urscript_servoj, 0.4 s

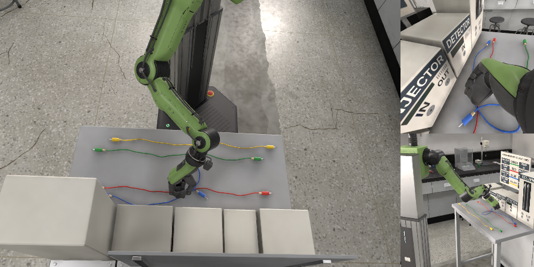R joints -1 39 87 -81 146, 431 -538 44, 56 -20 -80, -60 -77 -23, 0, tips 19 52 97, 19 51 110, 7 43 70, -10 41 63. Torso joints 807. Base. Camera 601 -743 1008, -28 37 -88, 69 72 9
servoj([-0.0184, 0.6770, 1.5231, -1.4204, 2.5406])
rq_move(255)
set_thumb([0.019, 0.052, 0.097])
set_index([0.019, 0.051, 0.110])
set_middle([0.007, 0.043, 0.070])
set_ring([-0.010, 0.041, 0.063])
set_torso([0.807])
set_base([0.000, 0.000, 0.0000])

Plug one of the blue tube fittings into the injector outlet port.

servoj([-0.0809, 0.6995, 1.5623, -1.3276, 2.4647])
rq_move(231)
set_thumb([0.018, 0.028, 0.106])
set_index([0.018, 0.066, 0.108])
set_middle([0.007, 0.043, 0.072])
set_ring([-0.010, 0.041, 0.066])
set_base([0.000, 0.000, -0.0003])
